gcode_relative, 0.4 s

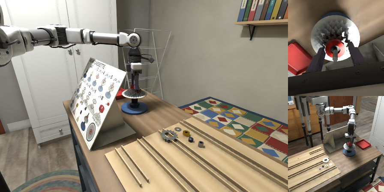R 746 61 140, 0 -1 -100, -35 -94 1, 55. Base. Camera 345 -548 377, 56 74 -38, 80 -60 3

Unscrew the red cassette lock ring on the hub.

G91 G1 X0.4 Y0.0 Z0.9 A0.0 B0.0 C0.0 S33.2
